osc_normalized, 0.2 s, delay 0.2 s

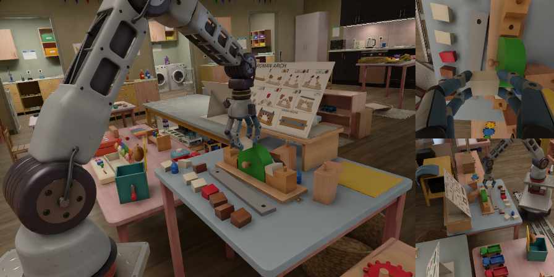R 740 -393 164, -1 0 -100, 62 -79 -1, 42, tips 18 -29 146, 18 29 146, -18 29 146, -18 -29 146. Base. Camera -126 -319 472, 95 5 -31, 2 -100 -9

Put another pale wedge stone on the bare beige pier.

[0.275, 0.019, -0.038, -0.010, -0.005, -0.035, 0.57, 0.000, 0.000, 0.000, 0.000, 0.000, 0.000, 0.000, 0.000, 0.000, 0.000, 0.000, 0.000, 0.000, 0.000, 0.000]
